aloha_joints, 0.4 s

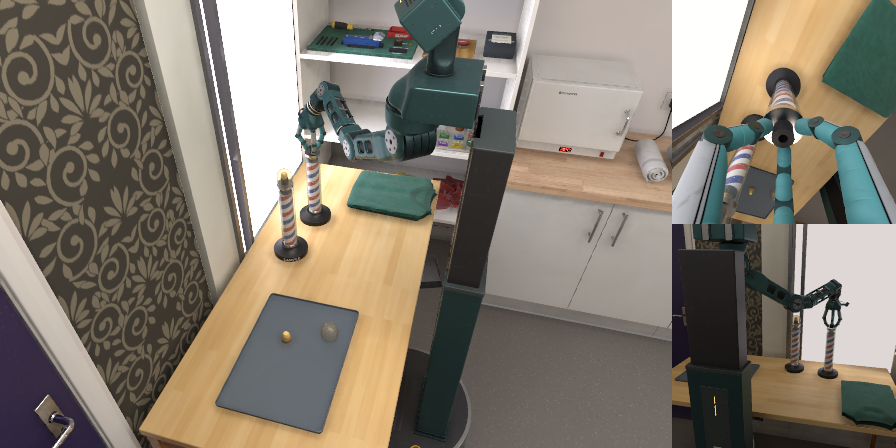R joints 50 53 61 28 -85 137, 498 -424 336, 0 0 -100, -100 4 0, 31, tips 0 -24 152, 20 12 152, -21 12 152. Torso joints 790. Base. Camera -56 1059 1271, 23 -73 -64, -96 -29 -1
[0.879, 0.918, 1.061, 0.497, -1.483, 2.385, 0.21, 0.000, -0.024, 0.152, 0.020, 0.012, 0.152, -0.021, 0.012, 0.152, 0.790, 0.000, 0.000, 0.000]

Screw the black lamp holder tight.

[0.911, 1.132, 0.595, 0.698, -1.650, 1.721, 0.18, 0.000, -0.020, 0.152, 0.018, 0.010, 0.152, -0.017, 0.010, 0.152, 0.790, 0.000, 0.000, 0.000]
